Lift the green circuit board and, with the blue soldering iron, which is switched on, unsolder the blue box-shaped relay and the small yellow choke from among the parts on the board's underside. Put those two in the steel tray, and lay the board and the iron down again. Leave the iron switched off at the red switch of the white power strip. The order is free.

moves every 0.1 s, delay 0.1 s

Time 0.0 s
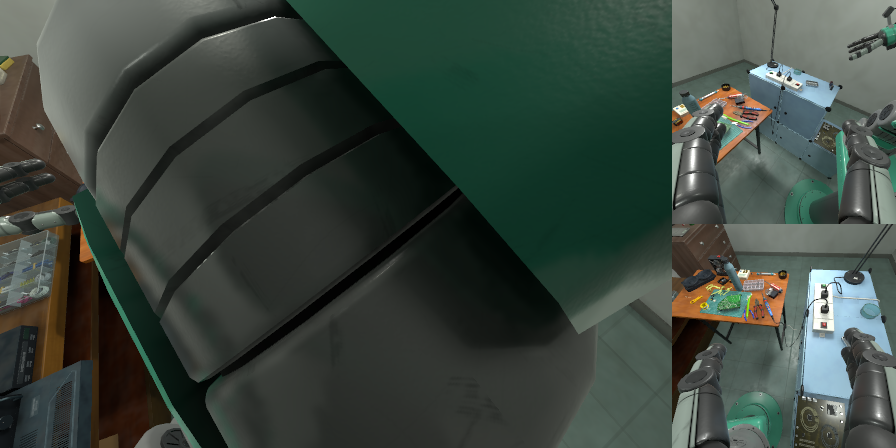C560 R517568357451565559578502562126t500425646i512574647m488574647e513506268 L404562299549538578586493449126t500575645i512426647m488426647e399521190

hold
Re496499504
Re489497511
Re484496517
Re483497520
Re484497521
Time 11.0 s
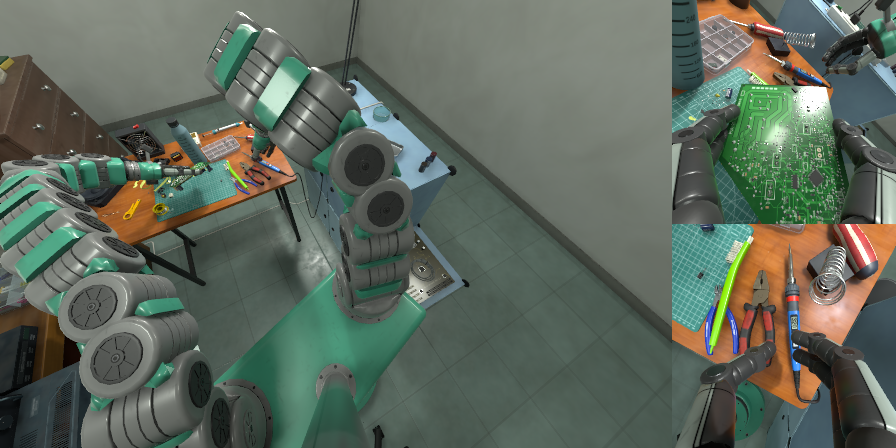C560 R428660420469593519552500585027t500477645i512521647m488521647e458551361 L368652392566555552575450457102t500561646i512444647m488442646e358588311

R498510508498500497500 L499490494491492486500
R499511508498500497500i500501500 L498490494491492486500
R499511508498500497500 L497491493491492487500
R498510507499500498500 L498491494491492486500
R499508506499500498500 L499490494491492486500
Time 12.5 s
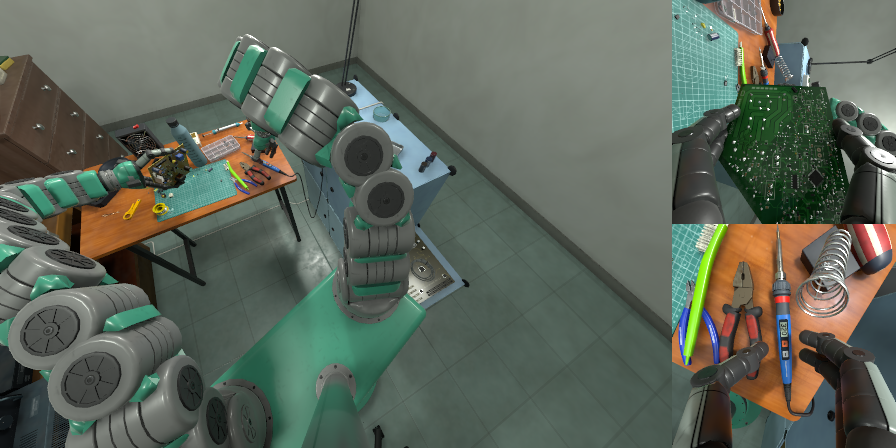C560 R427666425475596515552500586033t500474645i512524647m488524647e457559368 L366636383571530564522405520102t500561646i512444647m488441646e349583295

L499493494493494489500i500521500m500529501
L499493496494495492500
L499495497496497494500
L500497498498498496500
hold
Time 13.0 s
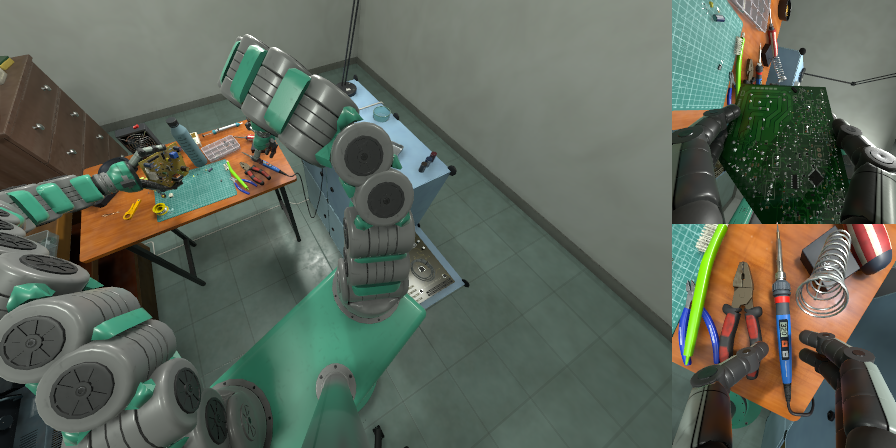C560 R427666425475596515552500586033t500474645i512524647m488524647e457559368 L365634381569526567506405530102t500561646i512444647m488441646e348581292

hold
hold
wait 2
R498508502
R496516503500499500500
R495519504
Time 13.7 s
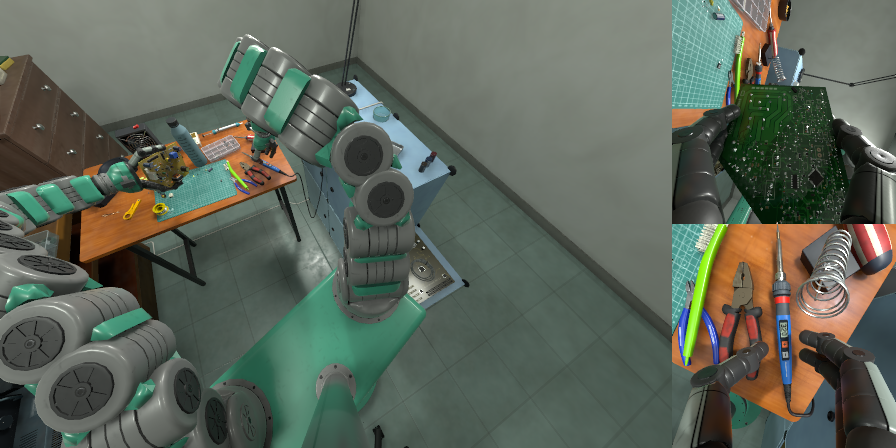C560 R427668425475596515552500586033t500474645i512524647m488524647e457561369 L365634381569526567506405530102t500561646i512444647m488441646e349581292

R496519503
R497516502
R498512501
hold
R499503500t500501500
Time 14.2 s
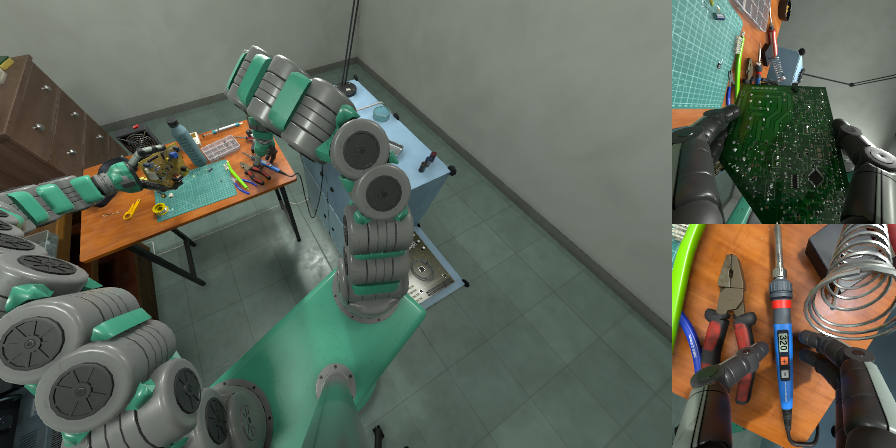C560 R425676427475596515551500586033t500474645i512524647m488524646e456566372 L366634381569526567506405530102t500561646i512444647m488441646e349581292

Rt500504500i500494499m500496500
Ri500494500
Rt500504501
Rt500504500i500495500m500496500
Rt500504500i500495500m500496501
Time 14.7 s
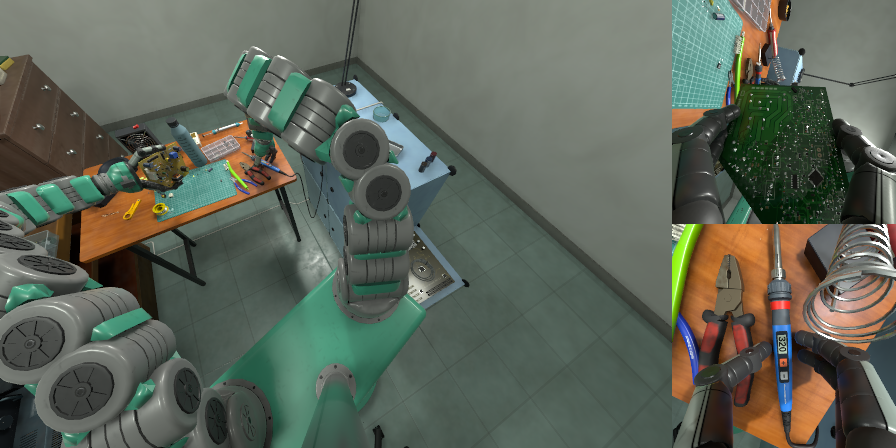C560 R425676427476596515551499586025t500478646i512519647m488522646e456566372 L365634381569526567506405530102t500561646i512444647m488441646e349581292

Rt500505500i500495500
Rt500505500i500495500
Rt500499500i500499500m500495500
hold
Rm500495500 Li500520500m500530502
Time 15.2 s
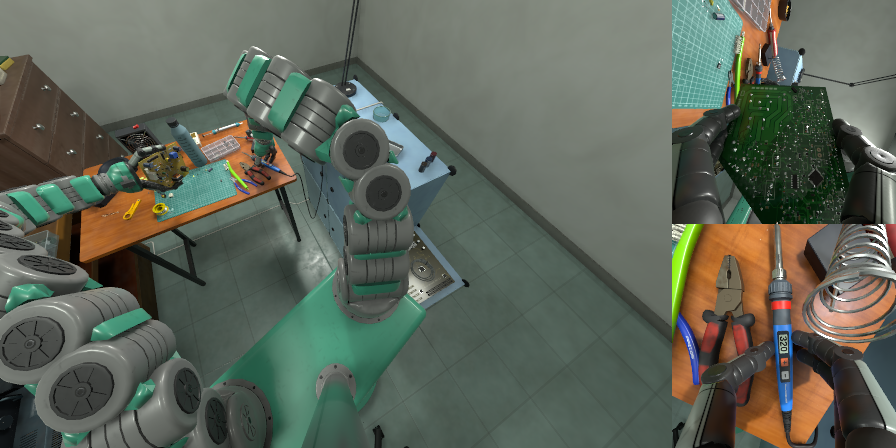C560 R425676427476596515551499586020t500481646i512516647m488521647e456566372 L365634381569526567506405530102t500561646i512444647m488441646e349581292

Rm500495500
Rt500501500m500495500
R500503498m500495500
Rm500495500
Rm500495500
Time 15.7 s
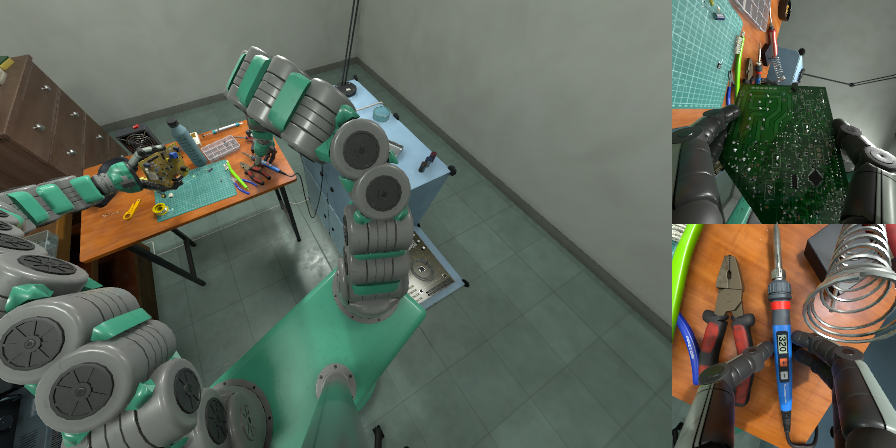C560 R425676427476596515551499586020t500480646i512516647m488519647e456566372 L365634381569526567506405530102t500561646i512444647m488441646e349581292

Rm500495500
Rm500494500
hold
Rm500494500
Rm500494500
Rm500494500 Lt500465499m500532501
Rm500494500
Rm500496500
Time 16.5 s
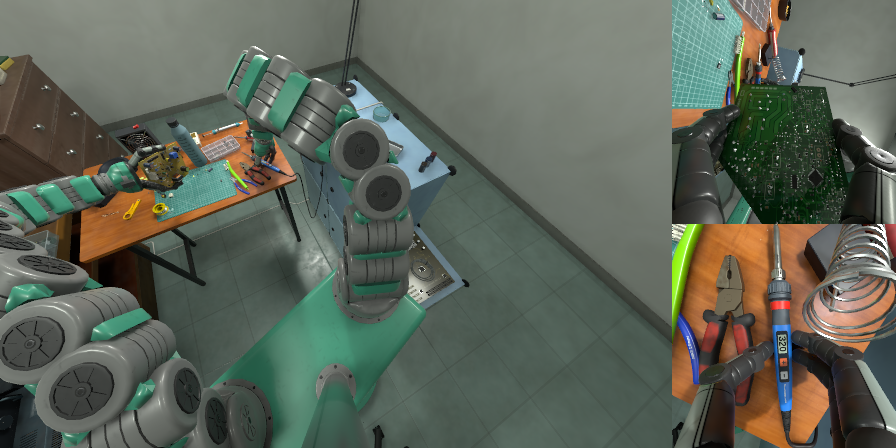C560 R425676427476596515551499586018t500480646i512516647m488515647e456566372 L365634381569526567506405530102t500561646i512444647m488441646e349581292

Rt500512495i500490496m500490496
Rt500523489i500482492m500482492
Rt500530484i500476489m500475488
hold
hold
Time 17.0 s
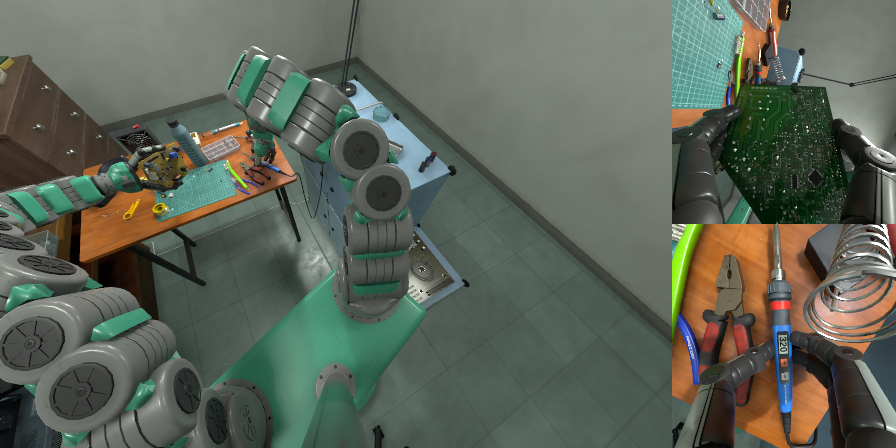C560 R425676427475596515551499586013t500484644i512514646m488514646e456566372 L365634381569526567506405530102t500561646i512444647m488441646e349581292

Rt500527486 L500501501501501503500
L500503502504503506500
L500504504507505509500
L501506504508507511500
L501506505509508513500
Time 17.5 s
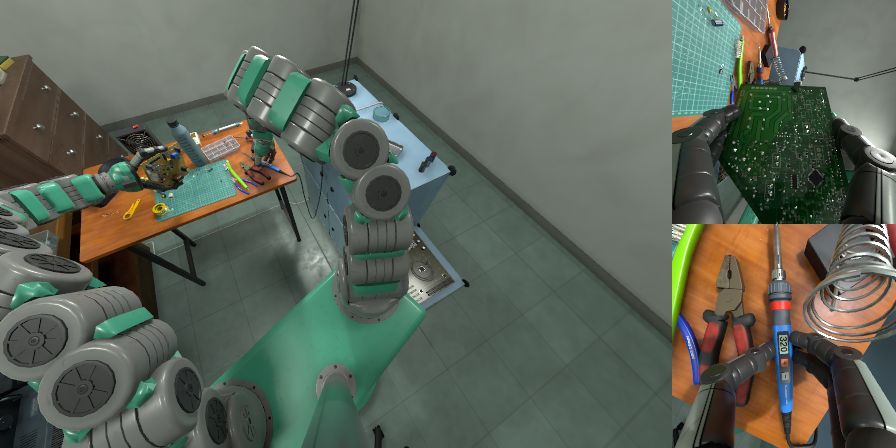C560 R425676427475596515551499586013t500484644i512514646m488514646e456566372 L365635382570528566517404523102t500561646i512444647m488441646e349582294

L501507505510508513500
L501508505510507513500
L501509505510507513500
L501507505510507514500
R500501499 L501507505510507514500
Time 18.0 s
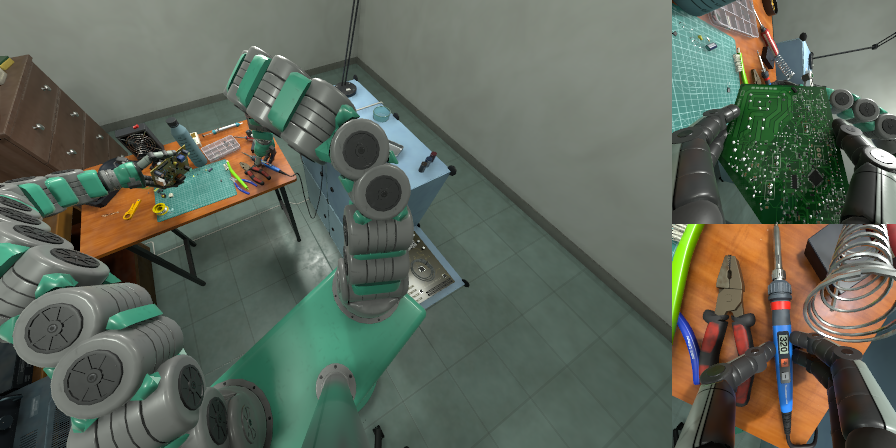C560 R425676427475596515551499586013t500484644i512514646m488514646e456566372 L366639384572534561541409502102t500561646i512444647m488441646e350585299

R501495498 L501506505510508514500
R502487496 L500507505510508514500
R503481495t500525488i500481491m500477489 L501506505510507513500
R503478492t500520491i500485494m500481491e500486486 L501506505510507513500
R504475487t500523489i500483493m500479490 L501507505510508514500
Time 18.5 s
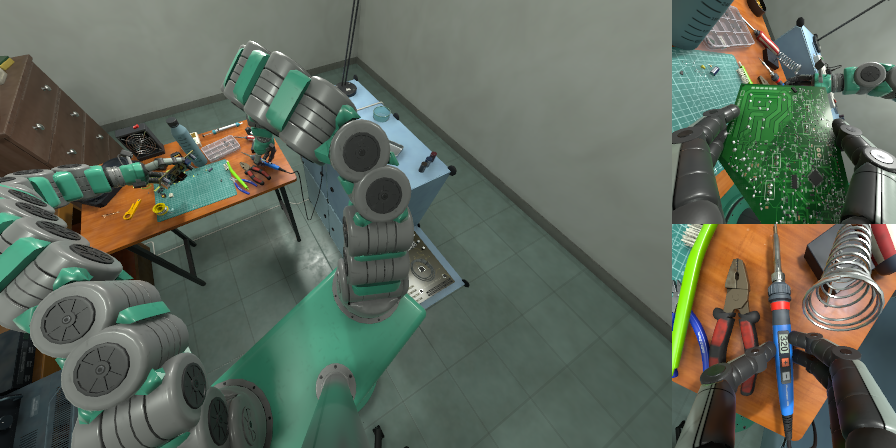C560 R426670425475596515551500586012t500484644i512512646m488514647e456561368 L367643387571540558561424479102t500561646i512444647m488441646e353586303

R505470483t500526487i500481491m500476488 L501507505510508514500
R503467480t500527486i500480491m500475488 L501507504510507513500
R502469479499499499500 L501507504510507513500
R498472479498497495500m500475487 L501507505510508514500e509502506
R494475480497494491500 L502507505510508514500
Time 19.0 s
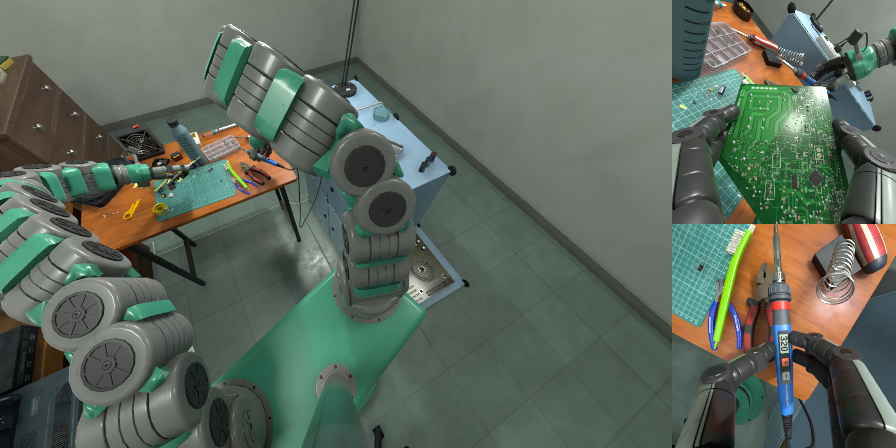C560 R428655416475596515550500586012t500484644i512512646m488514647e455549355 L367647389568547556572446457102t500561646i512444647m488441646e356587306

R491478480495491488500 L502508505510507514500
R489479479494490486500e490495494 L502508504510507513500
R486480479494489485500e490494500 L503507504509508513500
R486480479494489485500e490493504 L501507504509508514500
R486479480494489485500e491496508 L501507504510507514500
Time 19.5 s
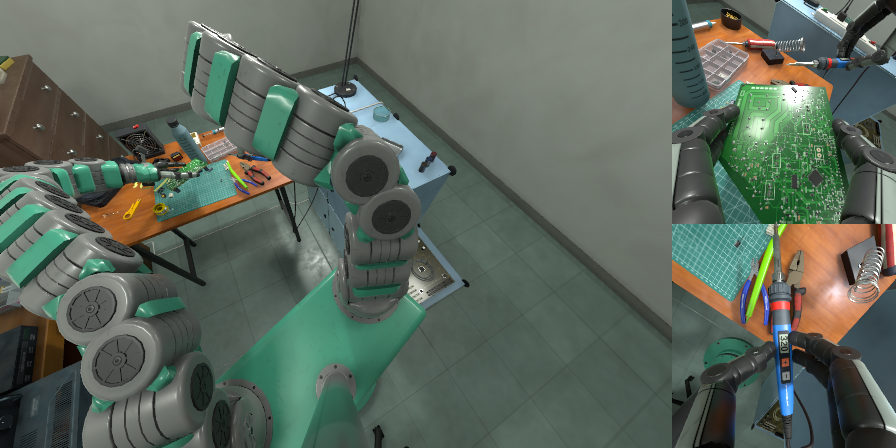C560 R423644404497600505535497594012t500484644i512512646m488514647e449546349 L368651391564553555575474439102t500561646i512444647m488441646e359586308

R486480480494489485500e492500511 L502508505510507513500
R486482480494490485500e491503515 L501509505509507512500
R486485482494491486500e489506518 L500513506507505510500
R485492487495492489500 L500520508504503506500
R483501492497495493500e488514518 L500525509
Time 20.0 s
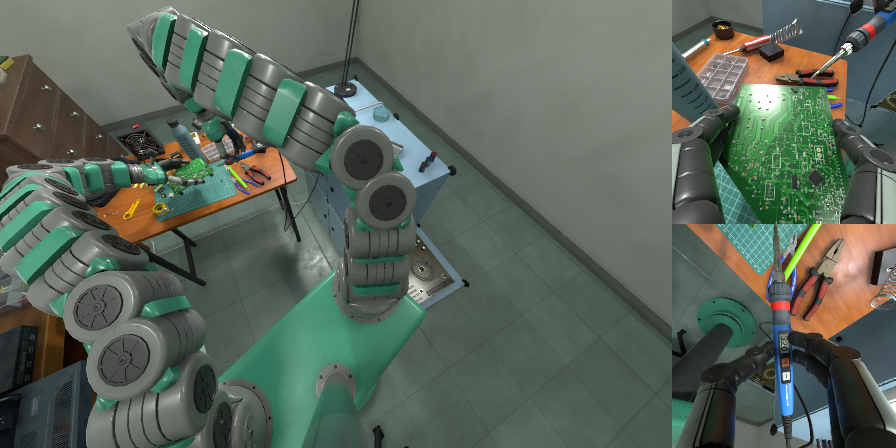C560 R416634394522597498517499599012t500484644i512512646m488514647e443548355 L368657394559557557570500428102t500561646i512444647m488441646e362589311

R481510497498498497500e486514514 L499523508
R481517500e484514511 L500516505
R484518501e486513509 L500508503
R489512501e490508504
R494506501 Li500519500m500533502
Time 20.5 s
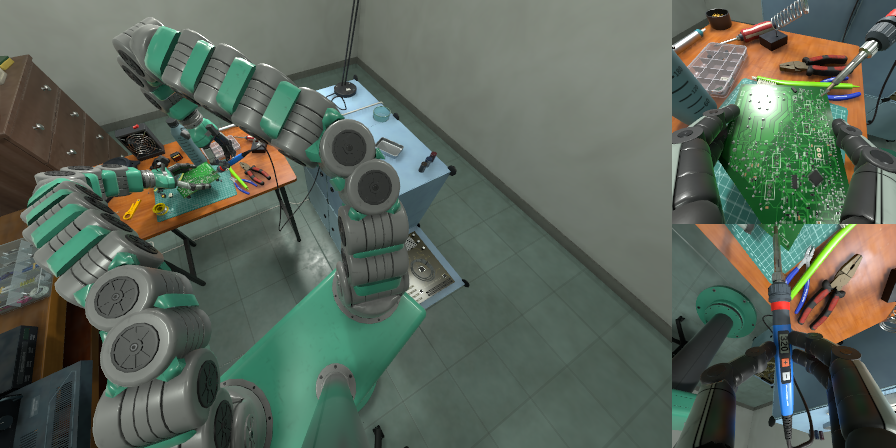C560 R407641393527596496514500599012t500484644i512512646m488514647e437554361 L368665397559558557569501428102t500561646i512444647m488441646e363596314

R498502500
hold
hold
hold
hold
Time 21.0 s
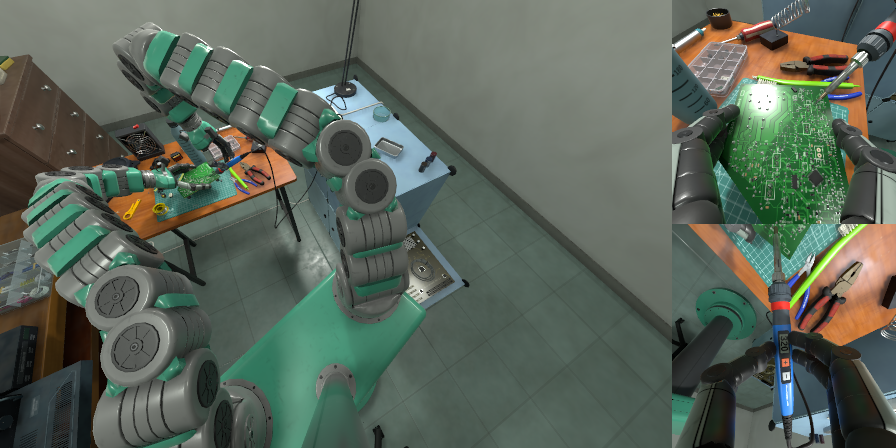C560 R406642393526596496513500599012t500484644i512512646m488514647e436555361 L368665397558558557570501428102t500561646i512444647m488441646e363596314

R500500500
hold
hold
Rm500474486
hold
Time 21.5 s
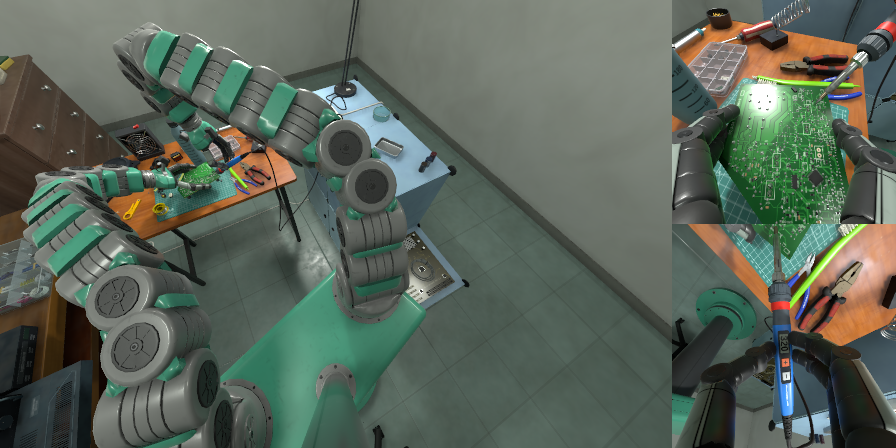C560 R406642393526596496514500599012t500484644i512512646m488514647e436555361 L368665397558558557570501428102t500561646i512444647m488441646e363596314

hold
hold
hold
hold
hold
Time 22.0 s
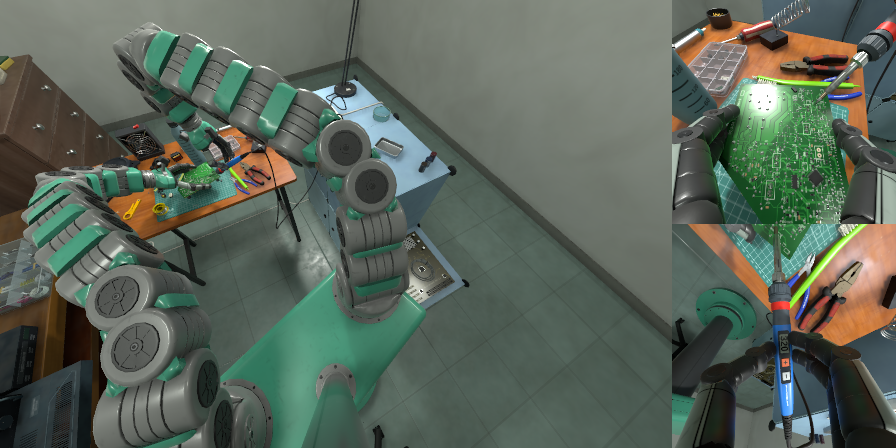C560 R406642393526596496514500599012t500484644i512512646m488514647e436555361 L368665397558558557570501428102t500561646i512444647m488441646e363596314

hold
hold
hold
hold
hold
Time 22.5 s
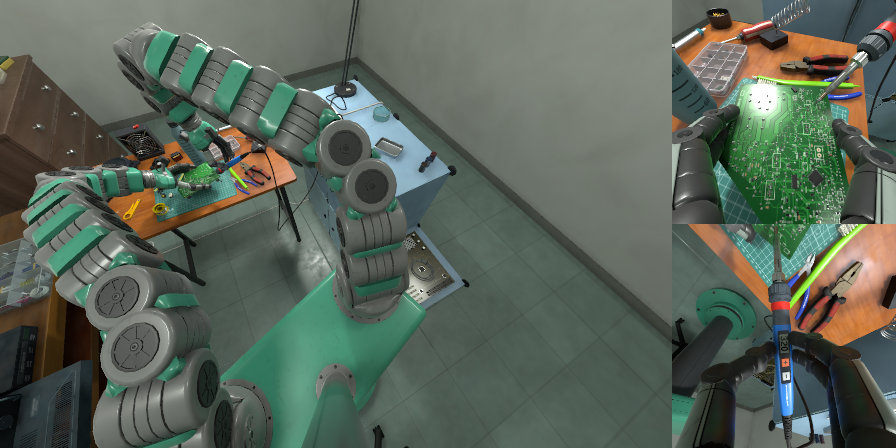C560 R406642393526596496514500599012t500484644i512512646m488514647e436555361 L368665397558558557570501428102t500561646i512444647m488441646e363596314

hold
hold
R498502502
R496504503e495503504
R497505503e493501501
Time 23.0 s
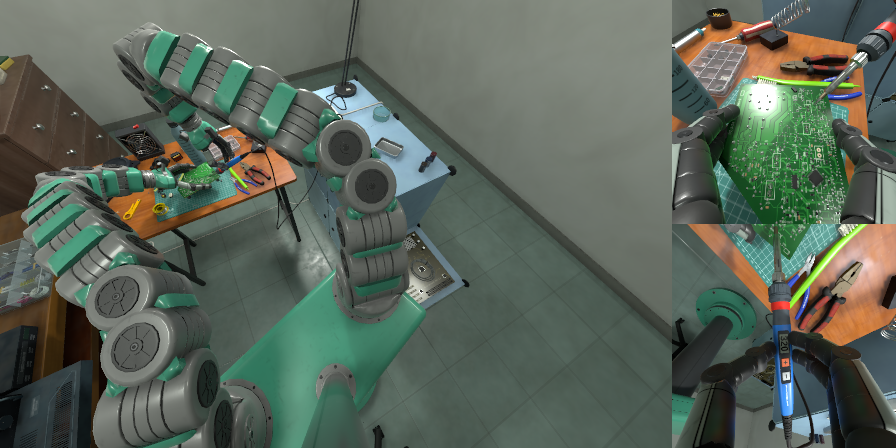C560 R406642393526596496514500599012t500484644i512512646m488514647e436556362 L368665397558558557570501428102t500561646i512444647m488441646e363596314

R498503501e494499498
R500502500e497499498
hold
Rt500526487i500481491m500473485
hold
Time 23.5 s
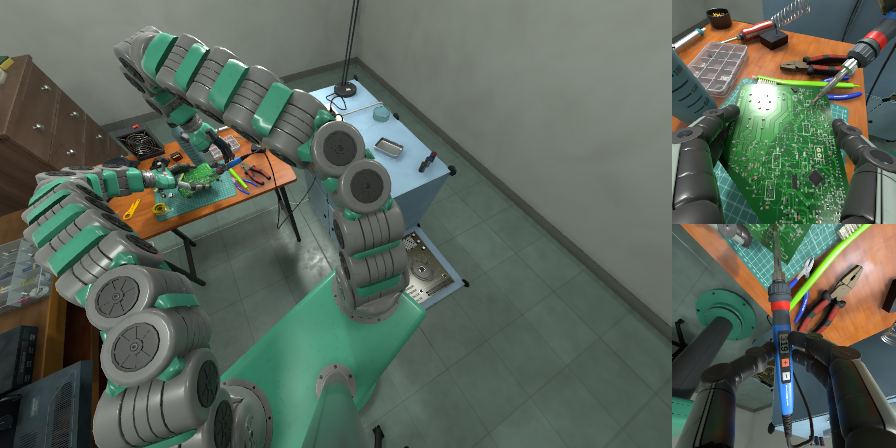C560 R405644394526596496514500599012t500484644i512512646m488514647e434555361 L368665397558558557570501428102t500561646i512444647m488441646e363596314

hold
R500499500500500499500
hold
R500500500
hold
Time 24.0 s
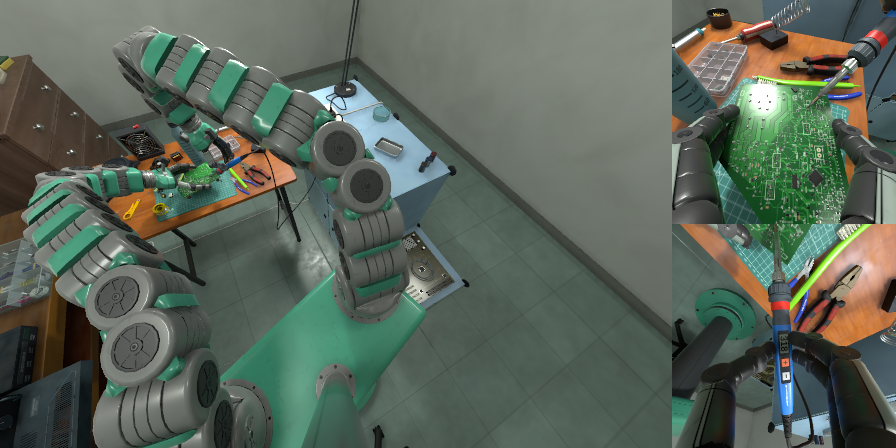C560 R405644394527596496514500599012t500484644i512512646m488513647e434555361 L368665397558558557570501428102t500561646i512444647m488441646e363596314

hold
hold
hold
hold
hold
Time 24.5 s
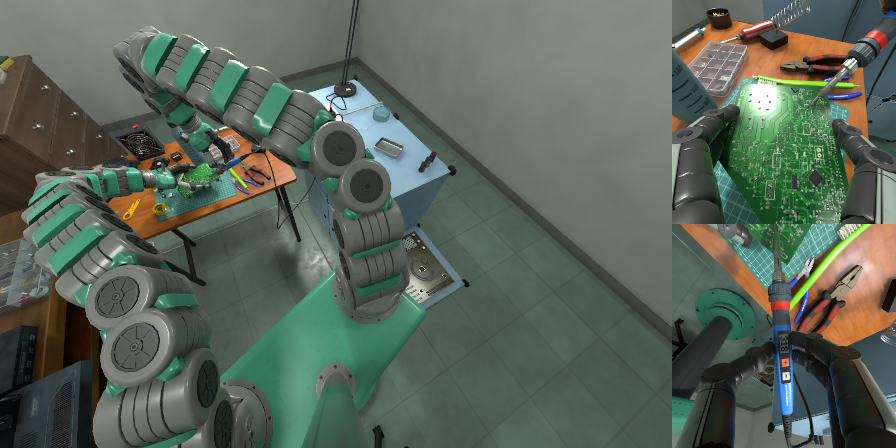C560 R405644394527596496514500599012t500484644i512512646m488513647e434555361 L368665397558558557570501428102t500561646i512444647m488441646e363596314

hold
hold
hold
hold
hold
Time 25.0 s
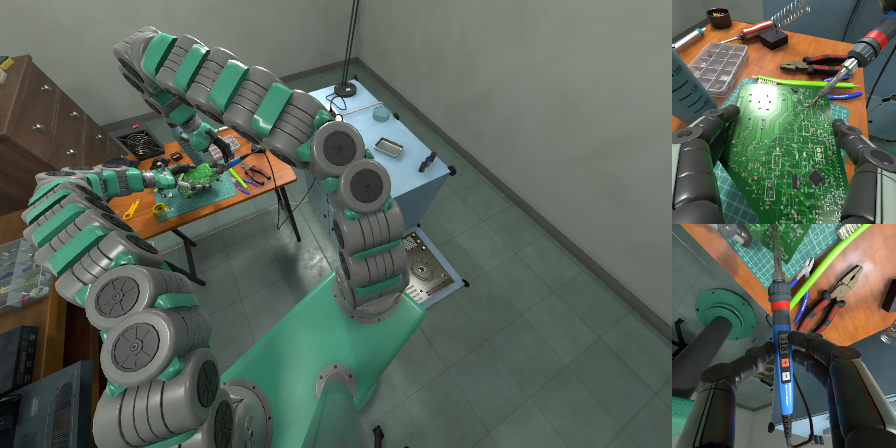C560 R405644394527596496514500599012t500484644i512512646m488513647e434555361 L368665397558558557570501428102t500561646i512444647m488441646e363596314

hold
hold
hold
hold
hold
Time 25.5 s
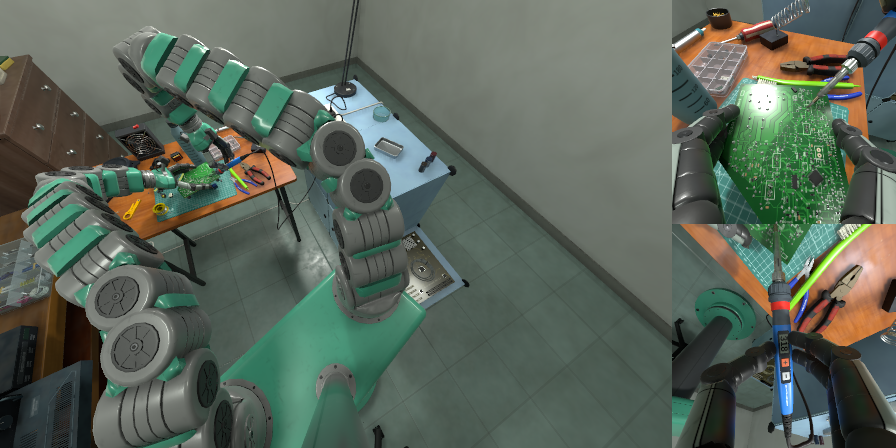C560 R405644394527596496514500599012t500484644i512512646m488513647e434555361 L368665397558558557570501428102t500561646i512444647m488441646e363596314

hold
Ri500482492m500472484
hold
hold
hold
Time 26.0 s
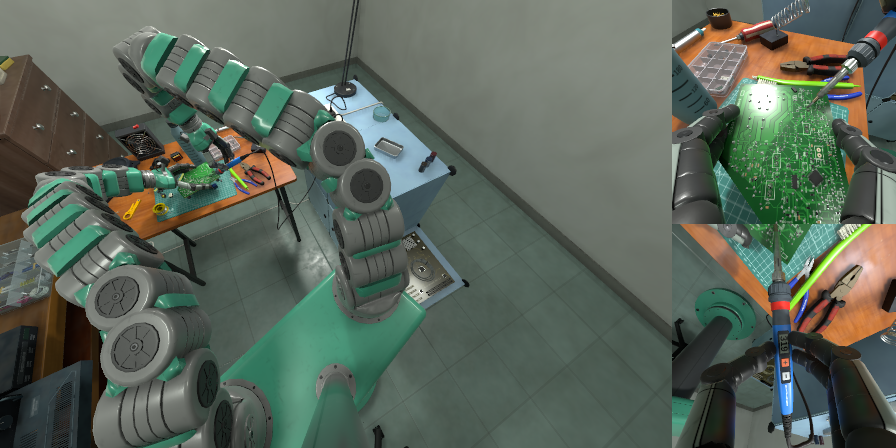C560 R405644394527596496514500599012t500484644i512512646m488513647e434555361 L368665397558558557570501428102t500561646i512444647m488441646e363596314

R497493497500500501500
R494489493500500502500 L499500499
R488494485501500504500 L495500496
R483503480501500505500 L492500492500500501500
R484507483501500505500 L491500491
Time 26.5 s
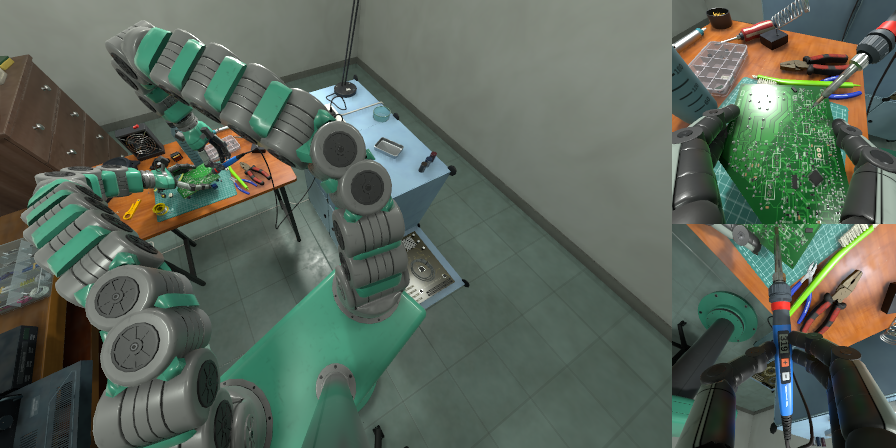C560 R401642389523597497514500599012t500484644i512512646m488513646e433552356 L367665396558558557570501428102t500561646i512444647m488441646e362596313

R491507489501500503500 L493500492
R497504496 L496501495
hold
R499499500500500501500 L500500500i500518499m500534501
hold
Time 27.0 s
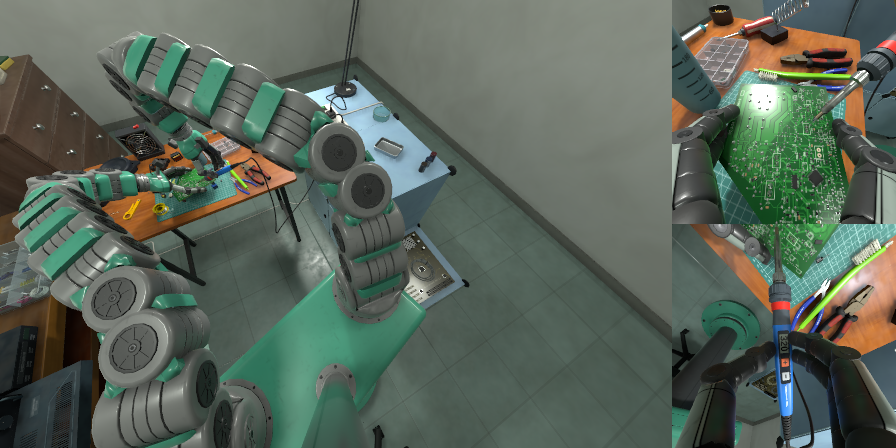C560 R398644386519598498514499599012t500484644i512512646m488513646e432552353 L364666394558558557570501428102t500561646i512444647m488441646e361596311

hold
hold
hold
hold
R500503500
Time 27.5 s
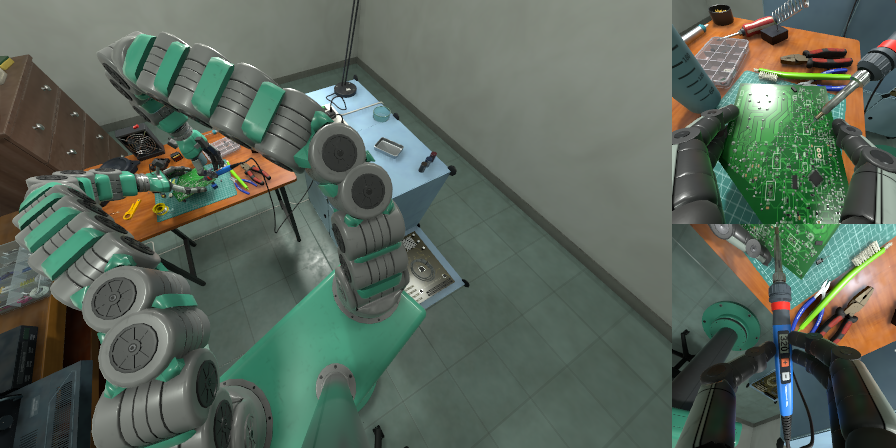C560 R398644386518598498514500599012t500484644i512512646m488513646e432552352 L364666394558558557570501428102t500561646i512444646m488441646e361596311

R499506500
R499507500
R500505500
hold
hold
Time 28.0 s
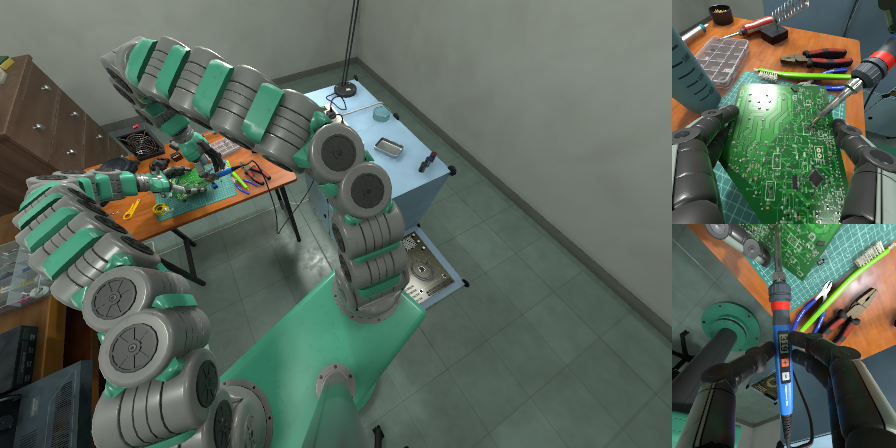C560 R398647386518598498514500599012t500484644i512512646m488513647e432553353 L364666394558558557570501428102t500561646i512444646m488441646e361596311

hold
hold
hold
hold
hold
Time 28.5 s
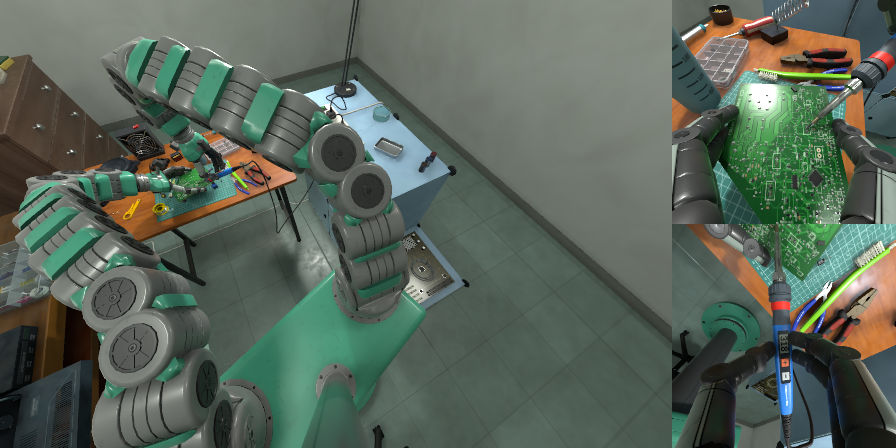C560 R398647386518598498514500599012t500484644i512512646m488513646e432553353 L364666394558558557570501428102t500561646i512444646m488441646e361596311

hold
hold
Rt500525488i500483493m500472483
hold
hold
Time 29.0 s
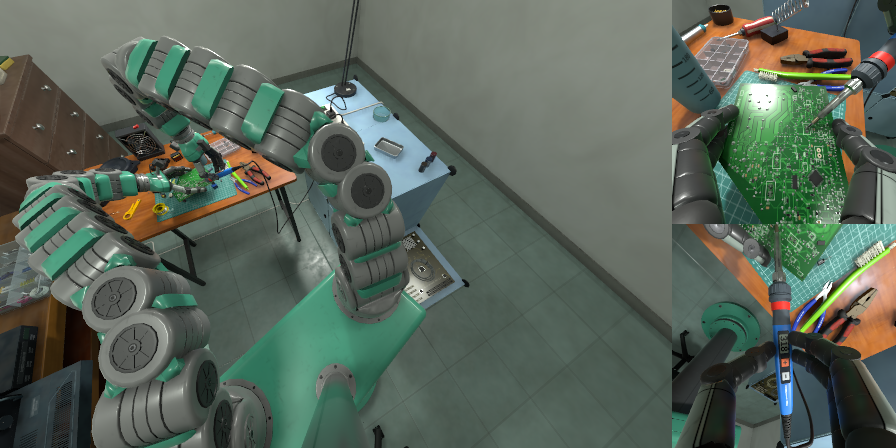C560 R398647386518598498514500599012t500484645i512512646m488513646e432553353 L364666394558558557570501428102t500561646i512444646m488441646e361596311

hold
hold
hold
hold
hold
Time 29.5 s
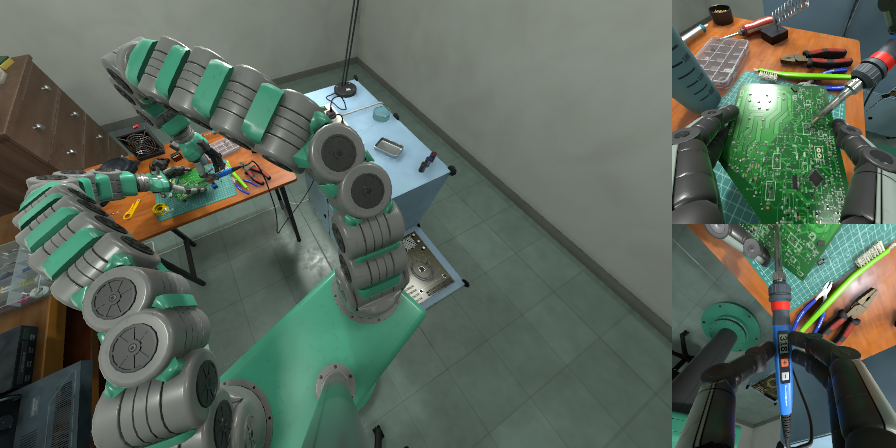C560 R398647386518598498514500599012t500483645i512512646m488513646e432553353 L364666394558558557570501428102t500561646i512444646m488441646e361596311

hold
hold
hold
hold
hold
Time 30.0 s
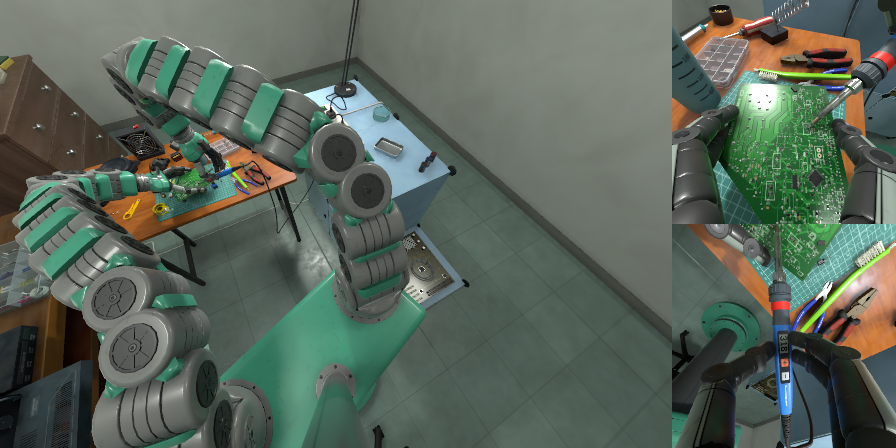C560 R398647386518598498514500599012t500483645i512512646m488513646e432553353 L364666394558558557570501428102t500561646i512444646m488441646e361596311

hold
hold
hold
hold
hold
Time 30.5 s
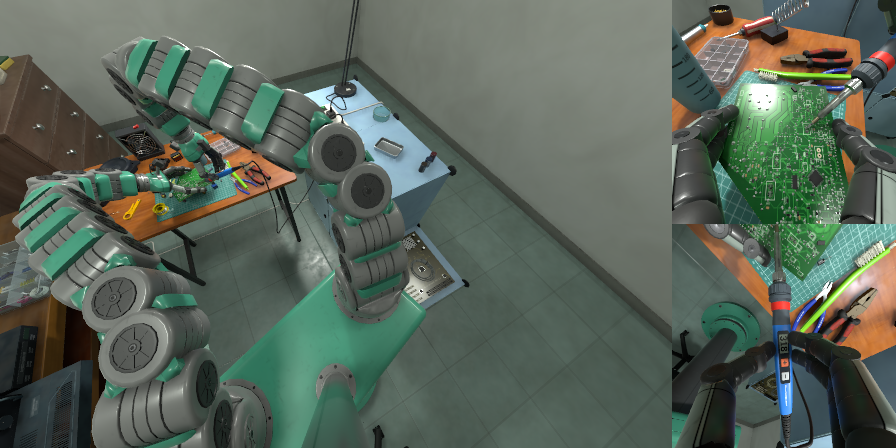C560 R398647386518598498514500599012t500483645i512512646m488513646e432553353 L364666394558558557570501428102t500561646i512444646m488441646e361596311

hold
R506492499
R512485501500501500500
R518490509501504504500
R522502519503506508500
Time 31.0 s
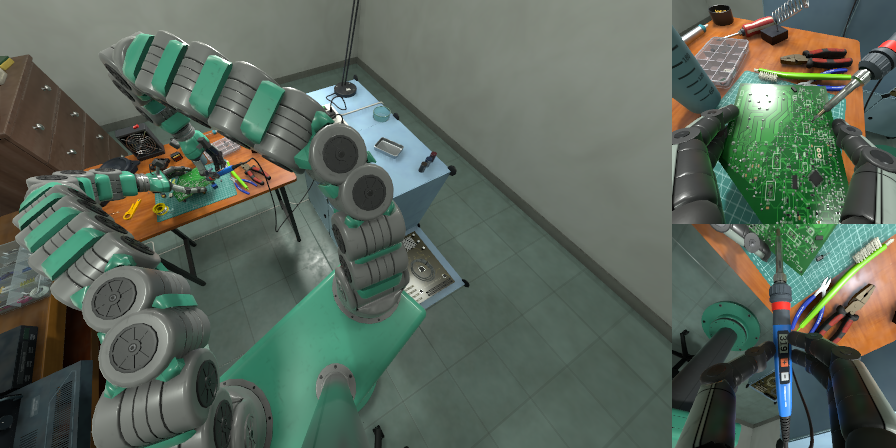C560 R401643386517599498515499599012t500483645i512511646m488513646e435548351 L364666394558558557570501428102t500561646i512444646m488441646e361596311

R524509527505508511500
R525513531505510513500
R527515533505510514500
R528515533506510514500 L499499498
R527515533506510514500 L493497491
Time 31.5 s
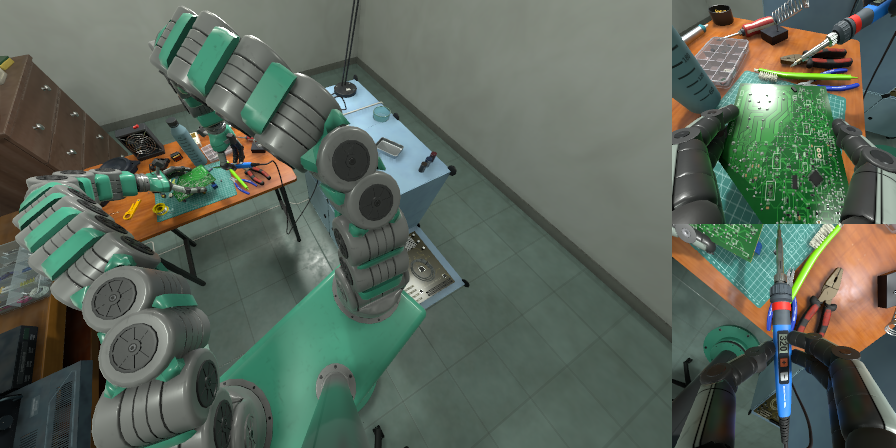C560 R413649401495600504531498595012t500483645i512511646m488512646e448543356 L364666394558558557570501428102t500561646i512444646m488441646e361596311

R527515533506510514500 L486494483
R526516532506510513500 L478491472
R525518530506510513500t500527487i500484494 L473489464
R518521527505508510500 L468488460
R512526522503506507500 L467488460e483497474
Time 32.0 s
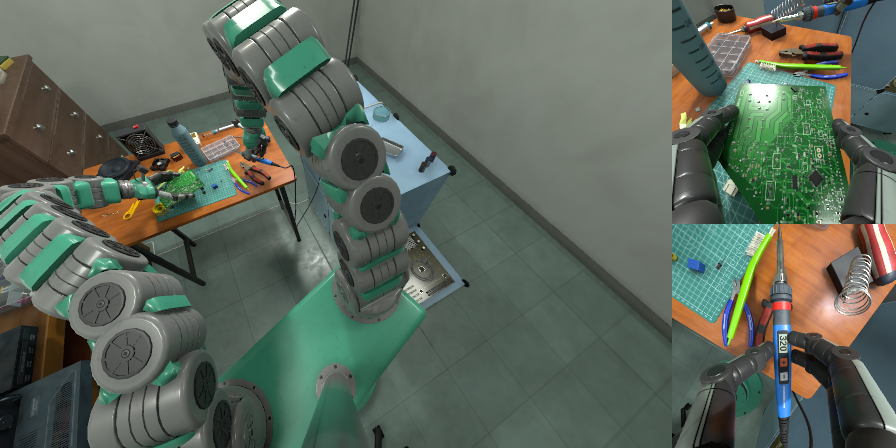C560 R426657418472595515547500588012t500483645i512511646m488512646e466545371 L354662381558558557570501428102t500561646i512444646m488441646e353591300

R502528520 L471489464499501500500
R496529517502502501500 L476491470
R494527512 L482493479
R495522508 L489496486e490496490
R496516505 L494498493
